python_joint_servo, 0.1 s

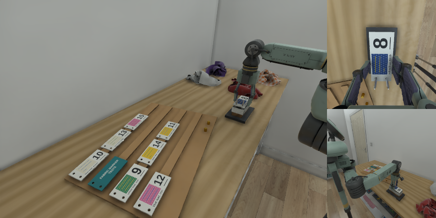R joints 103 99 -82 109 -79 95 92, 541 -343 89, 0 0 -100, -100 -8 0, 55. Torso joints 618. Base. Camera 296 501 479, 59 -64 -49, -73 -68 0
arm.servo_j([1.793, 1.736, -1.432, 1.900, -1.371, 1.651, 1.614])
arm.gripper.move(0.055)
torso.move(0.618)
base.move(0.000, 0.000, 0.000)

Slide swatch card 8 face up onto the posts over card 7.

arm.servo_j([1.794, 1.725, -1.447, 1.906, -1.386, 1.639, 1.616])
arm.gripper.move(0.068)
